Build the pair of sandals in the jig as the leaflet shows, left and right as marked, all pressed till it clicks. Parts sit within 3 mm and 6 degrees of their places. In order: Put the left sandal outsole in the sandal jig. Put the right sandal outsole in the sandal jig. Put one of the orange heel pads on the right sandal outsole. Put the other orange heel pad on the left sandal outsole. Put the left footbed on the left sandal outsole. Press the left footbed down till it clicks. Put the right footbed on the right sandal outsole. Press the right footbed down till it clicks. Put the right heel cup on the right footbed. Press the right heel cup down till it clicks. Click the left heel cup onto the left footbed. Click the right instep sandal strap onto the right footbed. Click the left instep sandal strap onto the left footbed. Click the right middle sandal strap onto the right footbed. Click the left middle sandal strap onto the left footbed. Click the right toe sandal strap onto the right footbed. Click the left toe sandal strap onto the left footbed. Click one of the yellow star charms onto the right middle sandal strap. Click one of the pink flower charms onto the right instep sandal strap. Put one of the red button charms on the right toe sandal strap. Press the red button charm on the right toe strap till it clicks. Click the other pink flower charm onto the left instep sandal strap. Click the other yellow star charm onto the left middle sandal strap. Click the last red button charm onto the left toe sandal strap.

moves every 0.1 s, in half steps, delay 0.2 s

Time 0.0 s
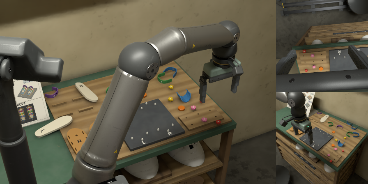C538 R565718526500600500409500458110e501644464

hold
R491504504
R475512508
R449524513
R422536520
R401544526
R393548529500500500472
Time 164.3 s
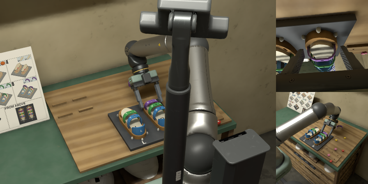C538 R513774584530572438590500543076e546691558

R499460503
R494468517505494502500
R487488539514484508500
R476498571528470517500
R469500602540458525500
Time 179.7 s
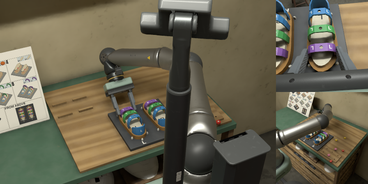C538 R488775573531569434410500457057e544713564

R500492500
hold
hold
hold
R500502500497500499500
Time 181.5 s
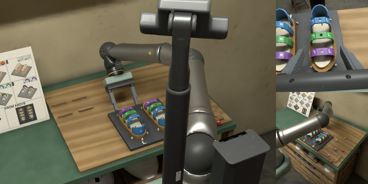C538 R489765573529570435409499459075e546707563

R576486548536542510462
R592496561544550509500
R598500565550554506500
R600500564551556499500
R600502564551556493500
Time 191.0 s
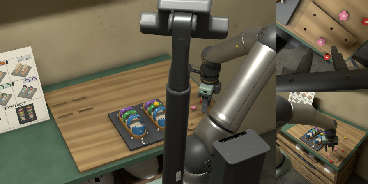C538 R565766569500600499538501592038e594653503

R499546496500514500500
R499552496500516500500
R499544498
R500534500
R500522500
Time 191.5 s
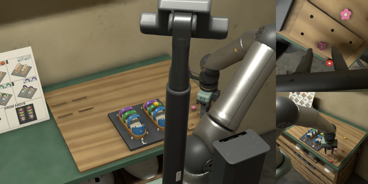C538 R564777568500600500548500588038e594656510

R500514500
R500506500
R500502500500502500462
hold
hold
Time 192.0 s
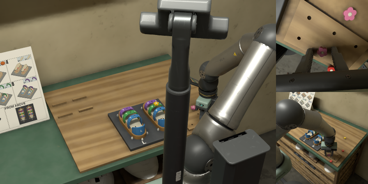C538 R564781568500600500548500588033e594658512

hold
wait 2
R500478500
R497458499
R485460499
R466472500
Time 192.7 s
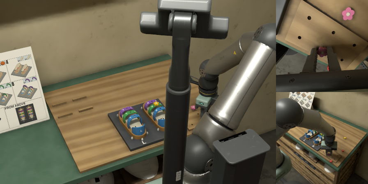C538 R564777568500600500548500587020e593656509

R434468500500498500500
R403458499
R389452500
R384450500
R388454498
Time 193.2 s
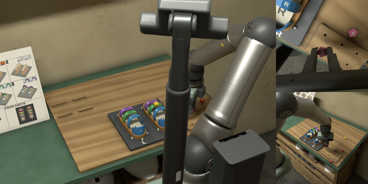C538 R544766568500600500548499588020e583650510

R399464500
R427488500
R459512499
R483514500
hold
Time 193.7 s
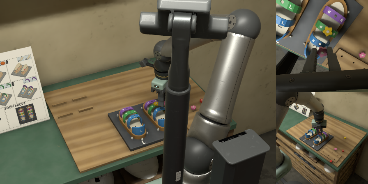C538 R521760567501600500548500588020e572648515

hold
hold
R502506499502498499500
R502512499
R502514499
R502516499
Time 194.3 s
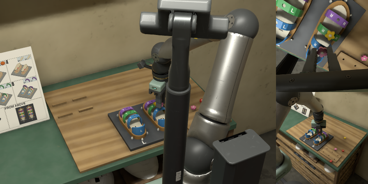C538 R521762567500600501547499588020e572648516

R500518500
R500520500
R500518500
R501522502
hold
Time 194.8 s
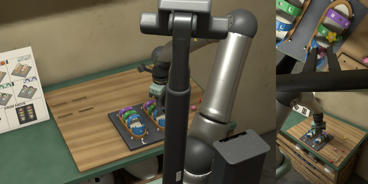C538 R521764567501600501547499588020e571649518

hold
R501512502
R501504502
R501498502
R501492502
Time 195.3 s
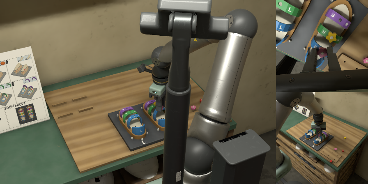C538 R521765567500600501547499588020e572649518

R500490500
hold
hold
hold
R501504502
R499508503
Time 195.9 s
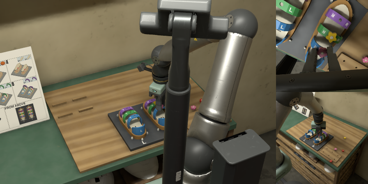C538 R521763567500600501547499588020e572649517

hold
R500502500500500500514
hold
hold
hold
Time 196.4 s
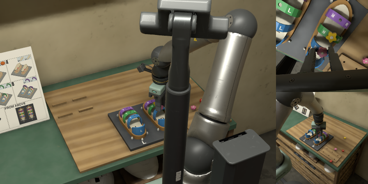C538 R521765567500600501547499588034e572649518

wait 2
R500474500
R503452501500502500500
R511456506500506500500
R524474518500510500500
R551494538500520500500
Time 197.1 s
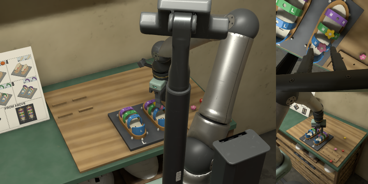C538 R522757568500600501549499587034e572647513

R577508554500530500500
R592514565500538500500
R598514569500540500500
R598514571500540500500
R598516571500540500500
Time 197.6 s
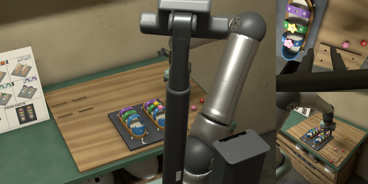C538 R545759585500600501574499567034e579651516

R592518565500538500500
R583520558500532500500
R559528541502522499500
R533534524502514499500
R513522510
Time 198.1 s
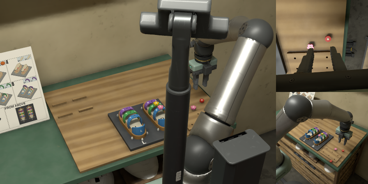C538 R564764600500600500590500544034e587661524

hold
hold
hold
R498504490506504500500
R498506484511510502500
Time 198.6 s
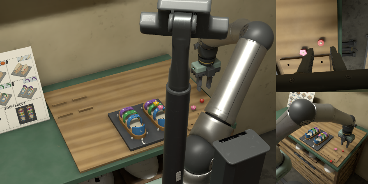C538 R566767601500600500591500542034e587663525

R499504487
R499502496503502501500
hold
hold
R501514502
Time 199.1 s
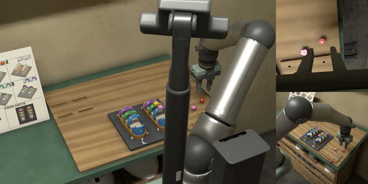C538 R566768599499600506593499537034e587660522

R501532504
R500546504503500501500
R501552504
R501546504
R500534504
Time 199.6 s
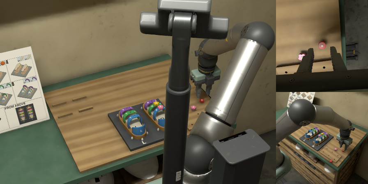C538 R566777599499600507593499537034e588664526

R498522501
R500514500
hold
R500502500500500500466
hold
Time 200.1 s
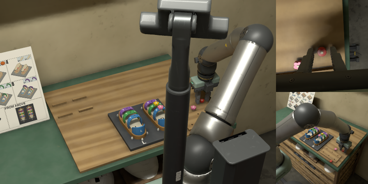C538 R566783600499600507593499537034e589667529

hold
hold
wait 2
R500478500
R497458499
R488462496
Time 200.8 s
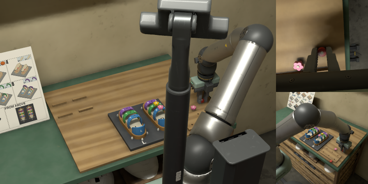C538 R566781600499600507593499537017e589666528

R469478491
R438478483497498499500
R411470475496496500500
R394466470496496500500
R389466468496496500500
